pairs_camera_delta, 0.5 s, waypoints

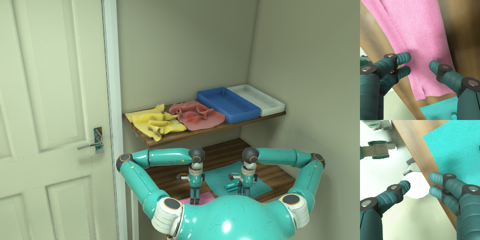R 293 361 1540, -5 89 45, -4 -45 89, 27, tips 0 -23 146, 12 22 147, -12 21 147. L 63 357 1530, -3 88 46, -4 -47 88, 27, tips 0 22 146, 12 -22 147, -12 -22 147. Base. Camera 1069, 4 -89 -46

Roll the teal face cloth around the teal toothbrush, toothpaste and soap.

R: position x=+133 y=-45 z=+126 rotation rx=+1.6 ry=-20.5 rz=-10.5 grip=+1 thumb thumb_x=+0 thumb_y=+0 thumb_z=+0 index index_x=+0 index_y=+0 index_z=+0 middle middle_x=+0 middle_y=+0 middle_z=+0 | L: position x=+136 y=-4 z=+38 rotation rx=+3.5 ry=-14.4 rz=-21.0 grip=+1 thumb thumb_x=+0 thumb_y=+0 thumb_z=+0 index index_x=+0 index_y=+0 index_z=+0 middle middle_x=+0 middle_y=+0 middle_z=+0 | base forward=+0 left=+0 turn_left=+0.0
